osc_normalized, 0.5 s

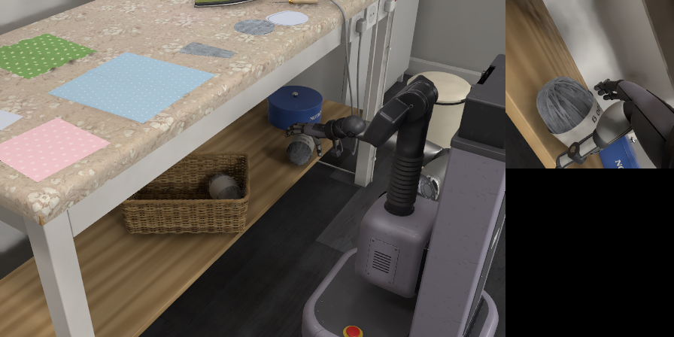R 499 -368 57, 45 -12 -88, 89 19 42, 81, tips 12 -23 96, 18 100 97, 4 101 99, -11 101 96. Camera -253 1091 1060, 45 -70 -56, -84 -54 0

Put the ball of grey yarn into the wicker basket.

[0.001, -0.003, -0.006, 0.013, 0.007, 0.000, -1.00, 0.000, 0.009, 0.005, -0.001, -0.007, 0.004, 0.000, -0.010, 0.006, 0.000, 0.000, 0.000]
